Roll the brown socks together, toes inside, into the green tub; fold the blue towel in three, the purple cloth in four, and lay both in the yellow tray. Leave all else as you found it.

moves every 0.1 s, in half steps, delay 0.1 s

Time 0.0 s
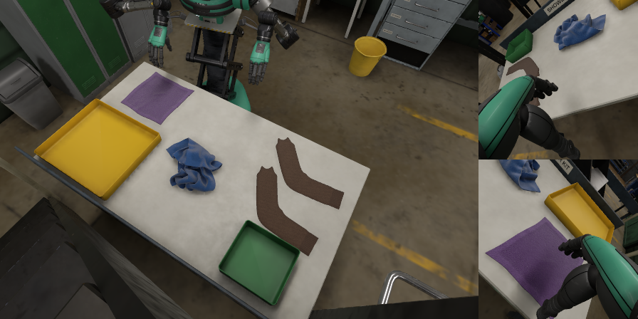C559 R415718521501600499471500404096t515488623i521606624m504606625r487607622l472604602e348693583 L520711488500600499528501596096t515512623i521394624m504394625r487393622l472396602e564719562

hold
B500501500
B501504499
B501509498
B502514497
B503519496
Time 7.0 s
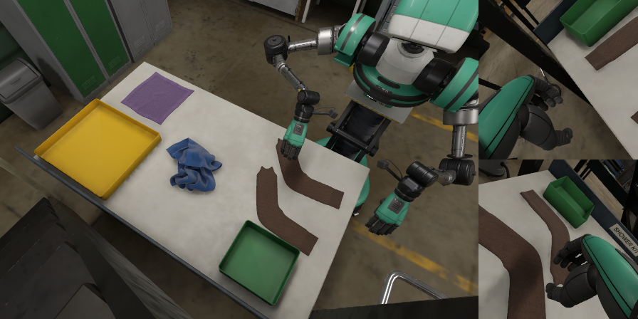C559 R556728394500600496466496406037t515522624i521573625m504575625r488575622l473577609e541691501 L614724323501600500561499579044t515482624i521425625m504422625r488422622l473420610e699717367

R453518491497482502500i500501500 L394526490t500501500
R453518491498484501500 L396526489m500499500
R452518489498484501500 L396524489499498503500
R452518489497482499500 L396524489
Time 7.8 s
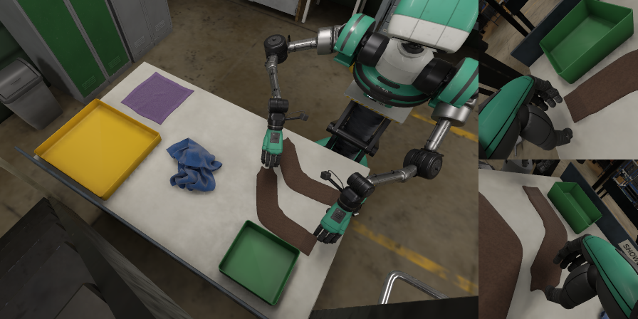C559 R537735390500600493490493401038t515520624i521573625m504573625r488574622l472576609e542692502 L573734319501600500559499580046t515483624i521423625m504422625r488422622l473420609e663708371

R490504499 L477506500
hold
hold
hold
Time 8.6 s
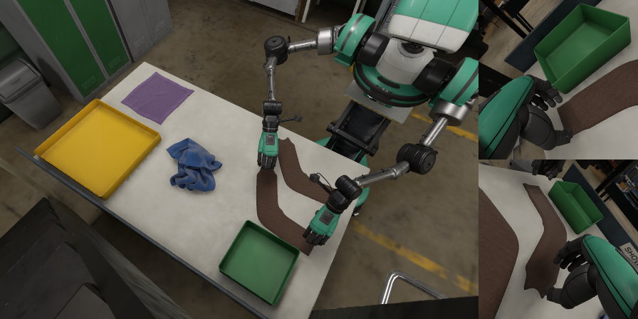C559 R534738389500600492493492401038t515520624i521573625m504573625r488574622l472576609e542693501 L567738318499600499559501580046t515483624i521423625m504422625r488422622l473420609e658705373

R499556487 L503556482495500508500
R499540491 L502542487
R501524497 L501532497
R500512500 L498518501498500501500
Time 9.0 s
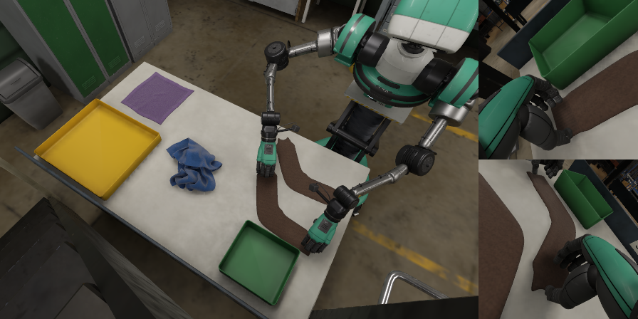C559 R534750386500600493493493400038t515520624i521573625m504573625r488574622l472576609e543698498 L567749314495600497559505580046t515483624i521423625m504422625r488422622l473420609e660709374

R501508502501500502500 L501512502
R500506500 L500506500
R502506499 L500506500
R500506500 L500506500
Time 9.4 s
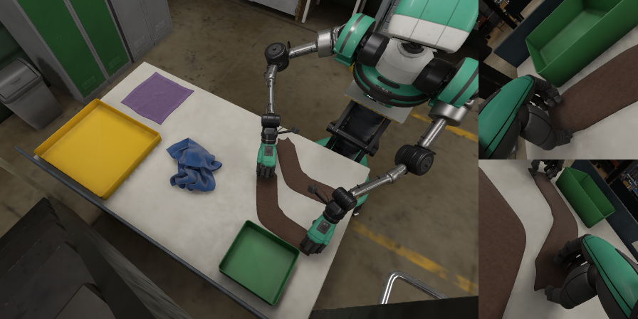C559 R534752386499600493493493400038t515520624i521573625m504573625r488574622l472576609e543699498 L567753314495600496559506580046t515483624i521423625m504422625r488422622l473420609e660710375

R501506502 L500506500
R500506500 L500506500
R500506500 L500506500
R500506500 L500506500
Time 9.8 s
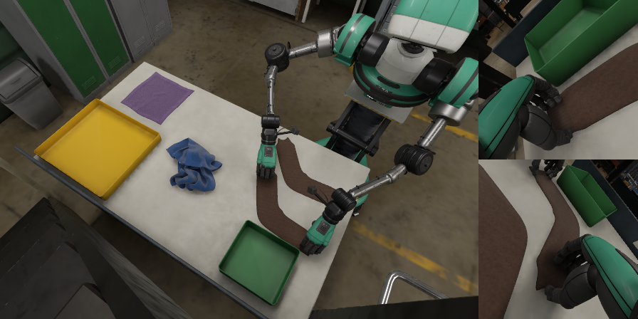C559 R534754386499600493493493400038t515520624i521573625m504573625r488574622l472576609e543699497 L567754314495600496559506580046t515483624i521423625m504422625r488422622l473420609e659710375

R500506500 L500506500
hold
hold
Rt500500501
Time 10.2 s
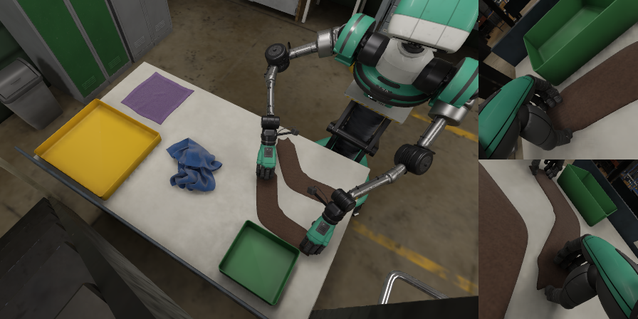C559 R534754386499600493493493400038t515520624i521573625m504573625r488574622l472576609e544699497 L567755314495600496559506580046t515483624i521423625m504422625r488422622l473420609e659710376

R500504500 L500506500
R500506500
hold
hold
hold
L500508500t500501501
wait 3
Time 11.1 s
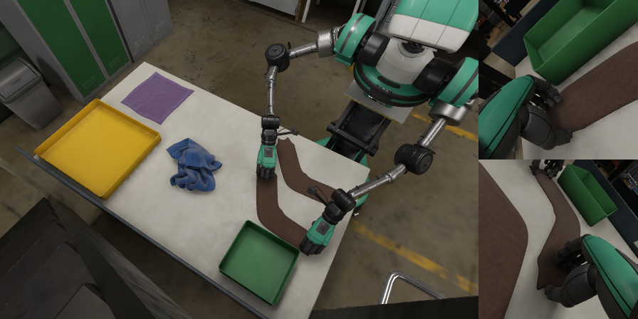C559 R534754386499600493493493400038t515521625i521573625m504573625r488574622l472576609e544699497 L567755314495600496559506580045t515483625i521423625m504422625r488422622l473420609e659710376

L500510500t500502500
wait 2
R501508497t500501500r500496500l500496500 Lt501500500r500504500l500504500
R500508496497500499500t500506499i500498500m500499500r500494500l500494500 Lt501493499i500503500m500502500r500506500l500505500
R499508494t501511498i500496500m500498500 Lt501487498i500506500m500504499
R498508492496500500500t502517496i500493499m500496499 Lt502483497i500508499m500505499
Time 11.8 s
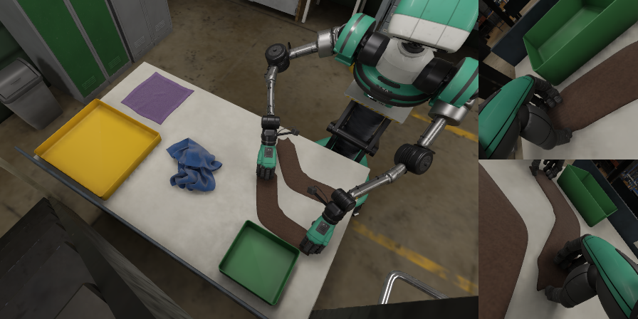C559 R534754386499600492493492401036t514521624i521573625m504573625r488570622l472572609e544700497 L567755314495600496559506580043t515482624i521424625m504423625r488426622l473424609e659710376

R499506491t502515497i500493499m500496499r500498500l500498500 Lt501485497i500507499m500505499r500502500l500503500
R500504493496500500500t501511498i500494499m500495499r500498500l500497500 Lt501489498i500506499m500505500r500504500l500504500
R500502493496500500500t500506499i500495499r500497500l500497500 L500506500i500505500m500505500r500504500l500505500
R500504496494500501500t500504499i500496499m500496500r500496500l500496500 Lt500496500i500505500m500504500r500504500l500504500
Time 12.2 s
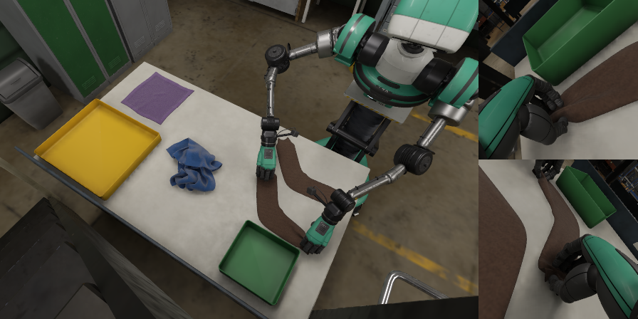C559 R534755384499599490493490401013t517538621i521565624m504567624r488567622l472569609e544700497 L567755314495600496559507580018t516464621i521432624m504430624r488430622l473428609e659710376

R499504494494500501500t500504499i500496499m500497500r500496500 L503508501t500496499i500505499m500504500r500504500l500504500
R499504494493500500500m500497500l500497500 Lt500496499i500505499m500504500r500504500l500504500
R499506494493500500500t500503500i500497500r500498500l500498500 L502508499t500496499r500504500l500504500
R500506496491500501500m500498500r500498500l500497500 Li500503500
